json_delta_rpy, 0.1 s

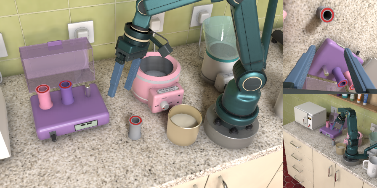R 296 116 132, 15 27 -95, 22 93 30, 60. Camera 35 654 657, 26 -70 -67, -92 -40 6

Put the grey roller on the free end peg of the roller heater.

{"arm": {"position": {"x": -5.5, "y": -0.8, "z": -0.8}, "rotation": {"roll": 2.8, "pitch": 3.4, "yaw": -7.8}}}
